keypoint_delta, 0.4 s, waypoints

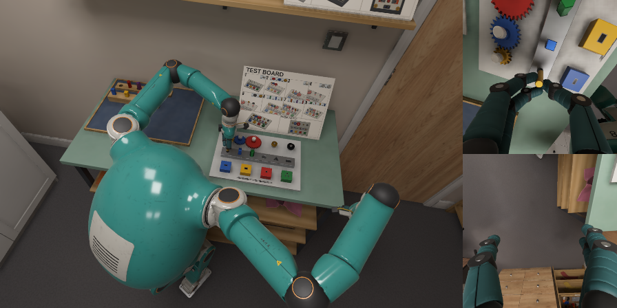R 400 811 314, 0 100 0, 17 0 99, 126, tips 0 -75 146, 12 74 147, -12 74 147. L 31 934 751, -1 100 5, 13 6 -99, 0, tips 0 10 145, 12 -11 147, -12 -2 144. Base. Camera 1824, 4 80 60, 100 -5 0

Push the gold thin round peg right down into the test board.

R500500500i500500500m500500500 L500502500501500496500499505t500493497i500512495m500501500 B500500500
